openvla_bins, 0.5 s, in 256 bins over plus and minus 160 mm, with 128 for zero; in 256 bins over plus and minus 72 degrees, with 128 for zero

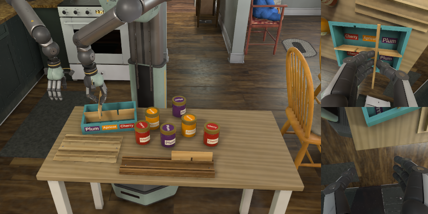R -513 -77 1526, 2 84 54, -11 54 -83, 91, tips 0 -55 145, 23 54 146, 0 53 147, -23 54 147. L -298 -35 1452, 14 82 56, -98 18 -2, 0, tips 0 11 144, 23 -6 146, 0 -6 146, -23 -7 146. Base. Camera 1703, -2 -84 -55

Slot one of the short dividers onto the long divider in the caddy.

128 128 128 128 128 128 185 128 128 128 128 128 128 128 128 128 128 128 128 127 129 131 128 127 129 0 128 128 128 128 128 128 128 128 128 128 128 128 128 128 128
